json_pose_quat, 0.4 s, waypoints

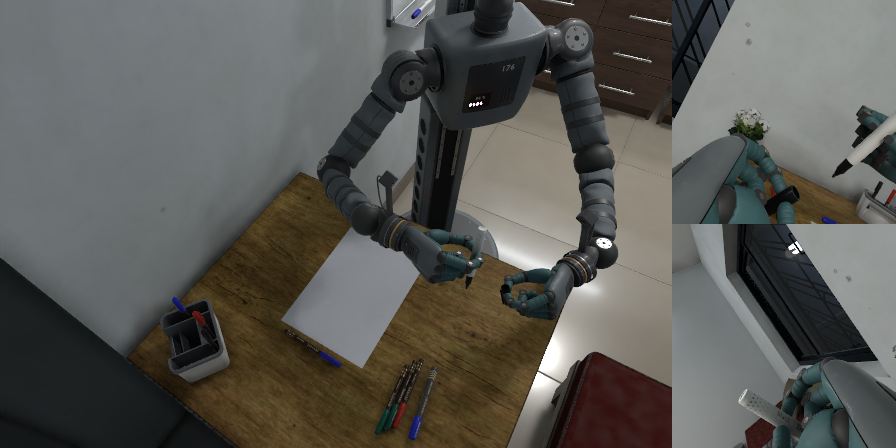R 506 -180 995, 24 96 -14, 93 -19 30, 2, tips 19 35 106, 20 58 108, 6 45 62, -10 43 56, -22 42 51. L 538 -136 890, -24 -94 -24, -89 31 -32, 3, tips 18 -34 106, 19 -58 108, 6 -45 63, -10 -43 56, -22 -42 51. Camera 885 -458 1656, -61 6 -79, 20 98 -8
{"right": {"position": [0.506, -0.180, 0.995], "rotation": [0.318, -0.516, -0.552, -0.573], "gripper": 0.002, "thumb": [0.019, 0.035, 0.106], "index": [0.020, 0.058, 0.108], "middle": [0.006, 0.045, 0.062], "ring": [-0.010, 0.043, 0.056], "little": [-0.022, 0.042, 0.051]}, "left": {"position": [0.538, -0.136, 0.890], "rotation": [0.416, 0.371, -0.696, 0.452], "gripper": 0.003, "thumb": [0.018, -0.034, 0.106], "index": [0.019, -0.058, 0.108], "middle": [0.006, -0.045, 0.063], "ring": [-0.010, -0.043, 0.056], "little": [-0.022, -0.042, 0.051]}}

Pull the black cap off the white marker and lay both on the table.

{"right": {"position": [0.507, -0.198, 0.930], "rotation": [0.230, -0.581, -0.660, -0.417], "gripper": 0.000, "thumb": [0.020, 0.047, 0.100], "index": [0.021, 0.044, 0.099], "middle": [0.006, 0.045, 0.063], "little": [-0.021, 0.041, 0.051]}, "left": {"position": [0.520, -0.124, 0.858], "rotation": [0.301, 0.348, -0.824, 0.331], "gripper": 0.000, "thumb": [0.019, -0.045, 0.101], "index": [0.021, -0.043, 0.099], "middle": [0.006, -0.044, 0.063], "ring": [-0.010, -0.042, 0.056]}}
